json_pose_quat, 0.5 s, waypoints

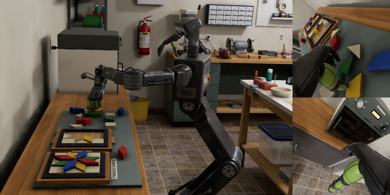R 250 -321 261, -1 0 -100, 97 26 -1, 96, tips 15 -12 123, 21 106 124, 4 106 125, -13 107 122, -28 104 102. L 441 428 40, 0 1 -100, 9 -100 -1, 21, tips 17 -22 107, 17 -72 108, 6 -43 74, -10 -40 66, -21 -39 59. Base. Camera -382 2106 615, 29 -92 -25, -95 -31 4
{"right": {"position": [0.250, -0.321, 0.261], "rotation": [0.004, -0.608, -0.794, 0.003], "gripper": 0.096, "thumb": [0.015, -0.012, 0.123], "index": [0.021, 0.106, 0.124], "middle": [0.004, 0.106, 0.125], "ring": [-0.013, 0.107, 0.122], "little": [-0.028, 0.104, 0.102]}, "left": {"position": [0.441, 0.428, 0.040], "rotation": [0.004, -0.999, -0.044, 0.001], "gripper": 0.021, "thumb": [0.017, -0.022, 0.107], "index": [0.017, -0.072, 0.108], "middle": [0.006, -0.043, 0.074], "ring": [-0.010, -0.040, 0.066], "little": [-0.021, -0.039, 0.059]}, "base": [0.000, 0.000, 0.000]}

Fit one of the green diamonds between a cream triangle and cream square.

{"right": {"rotation": [0.003, -0.608, -0.794, 0.002]}, "left": {"position": [0.441, 0.428, 0.025], "index": [0.017, -0.071, 0.108], "ring": [-0.010, -0.041, 0.066], "little": [-0.022, -0.040, 0.059]}}
